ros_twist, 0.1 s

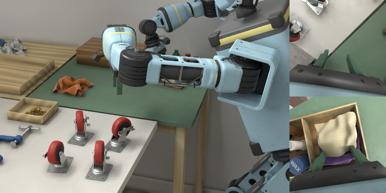R 500 -265 888, -37 5 -93, 12 99 1, 78. L 528 156 983, 1 0 -100, 59 -81 1, 58. Base. Camera -161 1634 1748, 33 -84 -44, -93 -37 1

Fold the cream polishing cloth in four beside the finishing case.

right_twist: {linear: {x: 0.000, y: 0.000, z: 0.000}, angular: {x: 0.00, y: 0.00, z: 0.00}}
right_gripper: {position: 0.078}
left_twist: {linear: {x: 0.000, y: 0.000, z: 0.000}, angular: {x: 0.00, y: 0.00, z: 0.00}}
left_gripper: {position: 0.058}
cmd_vel: {linear: {x: 0.000, y: 0.000}, angular: {z: 0.00}}
